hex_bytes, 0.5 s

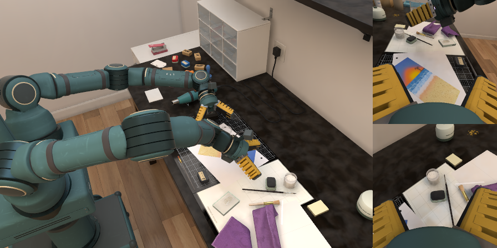R 162 750 647, 80 58 -14, -17 0 -99, 87. L 42 753 858, 24 33 -91, -97 0 -25, 87. Camera 1631, -6 66 75, 100 9 0

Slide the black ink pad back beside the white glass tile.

done
